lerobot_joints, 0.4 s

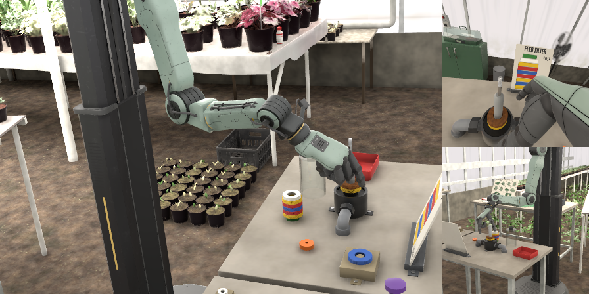R joints 20 8 95 23 -65 5, 642 -82 127, 14 40 -91, 94 -33 0, 67, tips 20 -3 149, 19 115 150, 8 52 89, -13 48 80. Torso joints 812. Base. Camera 973 -1481 815, -41 83 -37, 91 40 -9
{"j1.pos": 20.1, "j2.pos": 7.9, "j3.pos": 94.8, "j4.pos": 22.6, "j5.pos": -64.8, "j6.pos": 4.9, "grip.pos": 58, "thumb_x.pos": 19.9, "thumb_y.pos": -2.8, "thumb_z.pos": 148.8, "index_x.pos": 19.5, "index_y.pos": 115.1, "index_z.pos": 150.3, "middle_x.pos": 8.1, "middle_y.pos": 52.0, "middle_z.pos": 89.1, "ring_x.pos": -13.3, "ring_y.pos": 48.4, "ring_z.pos": 79.7, "t1.pos": 811.7, "forward.pos": 0.0, "left.pos": 0.0, "turn_left.pos": 0.0}

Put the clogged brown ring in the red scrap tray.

{"j1.pos": 18.7, "j2.pos": 7.9, "j3.pos": 93.4, "j4.pos": 21.9, "j5.pos": -63.1, "j6.pos": 5.9, "grip.pos": 49, "thumb_x.pos": 19.9, "thumb_y.pos": 5.7, "thumb_z.pos": 148.8, "index_x.pos": 19.5, "index_y.pos": 108.1, "index_z.pos": 150.3, "middle_x.pos": 8.1, "middle_y.pos": 52.0, "middle_z.pos": 89.2, "ring_x.pos": -13.3, "ring_y.pos": 48.4, "ring_z.pos": 79.8, "t1.pos": 811.7, "forward.pos": 0.2, "left.pos": 0.0, "turn_left.pos": 0.0}
